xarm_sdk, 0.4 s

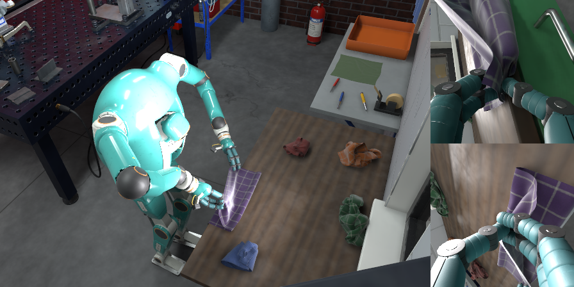R 412 -154 888, 63 26 -74, -72 -17 -67, 0, tips 0 0 141, 12 2 144, -12 4 146. L 359 122 791, 64 -64 -42, -30 30 -91, 0, tips 0 8 143, 12 -8 146, -12 -8 145. Base. Camera 806 -933 2078, -33 63 -70, 91 42 -4
right.set_servo_cartesian([411.7, -154.2, 888.1, -137.6, 4.5, -72.5])
right.set_gripper_position(0)
right.move_thumb(0.0, -0.3, 141.4)
right.move_index(11.5, 2.2, 144.5)
right.move_middle(-11.5, 4.2, 145.6)
left.set_servo_cartesian([358.6, 121.7, 791.3, -114.9, -0.1, -134.9])
left.set_gripper_position(0)
left.move_thumb(0.0, 8.4, 142.7)
left.move_index(11.5, -7.7, 145.8)
left.move_middle(-11.5, -8.0, 144.5)
base.move(0.0, 0.0, 0.0)

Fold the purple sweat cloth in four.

right.set_servo_cartesian([381.3, -164.7, 869.4, -131.0, 5.3, -70.1])
right.move_thumb(0.0, 14.6, 132.4)
right.move_index(11.5, -10.5, 138.0)
right.move_middle(-11.5, -11.9, 137.1)
left.set_servo_cartesian([358.0, 122.6, 790.9, -115.1, -0.1, -134.9])
left.move_thumb(0.0, -8.5, 133.2)
left.move_index(11.5, 7.6, 138.0)
left.move_middle(-11.5, 7.0, 138.5)
